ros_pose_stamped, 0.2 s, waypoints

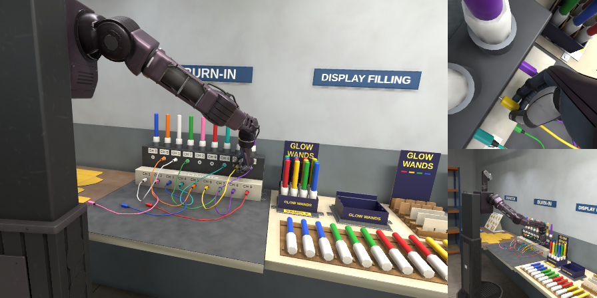R 444 -493 127, 31 60 -73, -15 -73 -66, 9, tips 13 26 105, 20 49 106, 6 46 106, -9 34 55, -18 33 50. Base. Camera -577 -445 421, 98 1 -20, 2 -100 5
pose: {position: {x: 0.4435, y: -0.4926, z: 0.1272}, orientation: {x: -0.923, y: 0.126, z: -0.123, w: 0.343}}
gripper: {position: 0.0086}
thumb: {thumb_x: 0.0130, thumb_y: 0.0259, thumb_z: 0.1052}
index: {index_x: 0.0202, index_y: 0.0485, index_z: 0.1056}
middle: {middle_x: 0.0059, middle_y: 0.0456, middle_z: 0.1060}
ring: {ring_x: -0.0087, ring_y: 0.0337, ring_z: 0.0554}
little: {little_x: -0.0178, little_y: 0.0327, little_z: 0.0502}
base: {forward: 0.0000, left: 0.0000, turn_left: 0.000}

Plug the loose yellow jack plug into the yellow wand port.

pose: {position: {x: 0.4438, y: -0.4926, z: 0.1271}, orientation: {x: -0.923, y: 0.126, z: -0.123, w: 0.343}}
gripper: {position: 0.0000}
thumb: {thumb_x: 0.0160, thumb_y: 0.0589, thumb_z: 0.0892}
index: {index_x: 0.0172, index_y: 0.0325, index_z: 0.0986}
middle: {middle_x: 0.0038, middle_y: 0.0336, middle_z: 0.0970}
ring: {ring_x: -0.0087, ring_y: 0.0337, ring_z: 0.0534}
little: {little_x: -0.0178, little_y: 0.0327, little_z: 0.0482}
base: {forward: 0.0001, left: 0.0000, turn_left: 0.000}
